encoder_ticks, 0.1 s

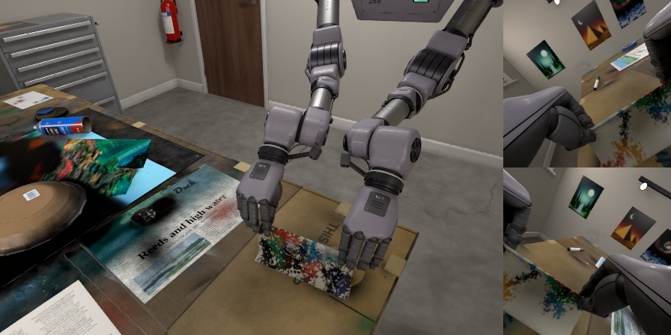R joints 45 -16 40 -22 -35 19, 753 -81 76, 25 8 -97, 97 0 25, 0, tips 15 37 126, 21 50 126, 5 48 126, -11 47 121, -28 49 110. L joints 44 -16 40 -23 -35 20, 753 87 77, 25 -7 -97, -97 0 -25, 0, tips 15 -38 125, 21 -51 126, 5 -49 126, -11 -47 122, -28 -48 109. Torso joints 514. Base. Camera 1151 152 552, -69 -44 -57, -50 86 -6
2556,1861,2502,1796,1651,2266,0,15,37,126,21,50,126,5,48,126,-11,47,121,-28,49,110,2554,1864,2505,1786,1650,2272,0,15,-38,125,21,-51,126,5,-49,126,-11,-47,122,-28,-48,109,514,0,0,2048

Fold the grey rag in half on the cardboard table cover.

2597,1880,2429,1829,1778,2278,0,17,53,121,20,41,122,5,43,124,-10,48,122,-29,49,110,2588,1883,2445,1824,1778,2282,0,16,-54,120,20,-41,122,5,-43,124,-10,-47,122,-29,-48,109,514,0,0,2048
